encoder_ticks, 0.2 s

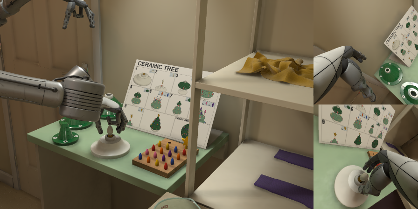R joints 67 49 -84 118 36 -87 108, 636 -146 85, 0 0 -100, 95 -33 0, 50, tips 13 18 134, 26 83 135, 7 84 135, -11 43 71. L joints 76 58 -41 106 66 -97 56, 697 240 409, 0 0 -100, -100 0 0, 104, tips 9 10 133, 26 -112 135, 6 -113 135, -11 -44 72. Torso joints 821. Base. Camera 86 -1229 655, 54 76 -36, 82 -57 2
2814,2611,1095,3389,2459,1062,3280,50,13,18,134,26,83,135,7,84,135,-11,43,71,2910,2711,1585,3260,2796,944,2685,104,9,10,133,26,-112,135,6,-113,135,-11,-44,72,821,0,0,2048

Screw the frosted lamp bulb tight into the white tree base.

2812,2667,1077,3403,2430,1224,3124,49,14,18,134,26,84,135,7,84,135,-11,43,71,2910,2711,1585,3260,2795,945,2685,104,9,10,133,26,-112,135,6,-113,135,-11,-44,72,822,0,0,2048
